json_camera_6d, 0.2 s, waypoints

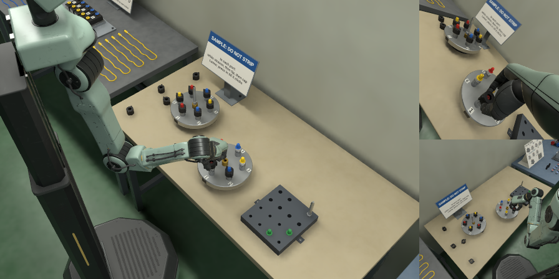R 8 90 1686, 0 66 75, 46 -67 58, 16, tips 20 33 148, 20 81 149, 8 54 76, -13 52 68. Base. Camera 2328, 0 -66 -75
{"arm": {"position": [0.008, 0.090, 1.686], "rotation": [-0.886, -0.348, 0.306, 0.464, -0.668, 0.582], "gripper": 0.016, "thumb": [0.020, 0.033, 0.148], "index": [0.020, 0.081, 0.149], "middle": [0.008, 0.054, 0.076], "ring": [-0.013, 0.052, 0.068]}, "base": [0.000, 0.000, 0.000]}

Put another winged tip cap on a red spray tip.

{"arm": {"position": [0.008, 0.094, 1.690], "rotation": [-0.886, -0.348, 0.307, 0.464, -0.669, 0.581], "gripper": 0.001, "thumb": [0.021, 0.043, 0.146], "index": [0.021, 0.071, 0.147], "middle": [0.008, 0.054, 0.076], "ring": [-0.013, 0.052, 0.068]}, "base": [0.000, 0.000, 0.000]}
